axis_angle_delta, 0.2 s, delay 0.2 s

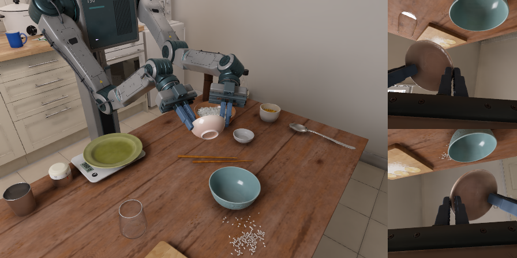R 803 -233 235, 84 -21 -50, 24 97 -1, 8. L 860 -155 231, 44 -76 -47, 84 54 -8, 4. Camera 1206 -719 631, -53 65 -55, 77 64 2

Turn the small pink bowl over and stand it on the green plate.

right position: 0.0 0.0 0.0; rotation: -0.41 -0.68 0.61 0.1; gripper: 0.0
left position: 0.0 0.0 0.1; rotation: -0.99 0.07 0.09 0.3; gripper: 2.9
